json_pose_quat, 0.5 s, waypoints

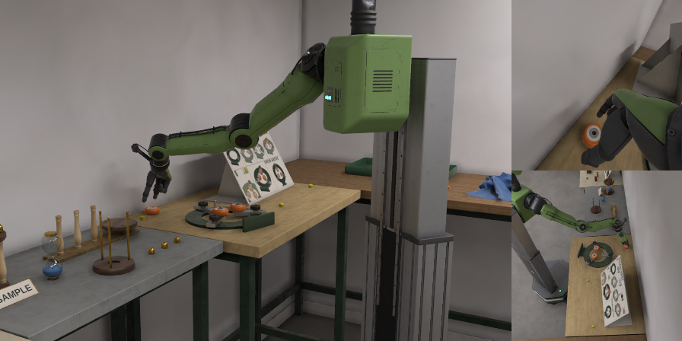R 472 -659 63, 32 -12 -94, -60 -80 -11, 47, tips 15 5 125, 15 89 126, 6 44 74, -10 40 66. Base. Camera 866 1364 537, -35 -92 -18, -93 36 1
{"arm": {"position": [0.472, -0.659, 0.063], "rotation": [0.003, 0.931, -0.319, 0.175], "gripper": 0.047, "thumb": [0.015, 0.005, 0.125], "index": [0.015, 0.089, 0.126], "middle": [0.006, 0.044, 0.074], "ring": [-0.010, 0.040, 0.066]}, "base": [0.000, 0.000, 0.000]}

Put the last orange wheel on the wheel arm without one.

{"arm": {"position": [0.467, -0.653, 0.052], "rotation": [0.000, 0.933, -0.321, 0.166]}}
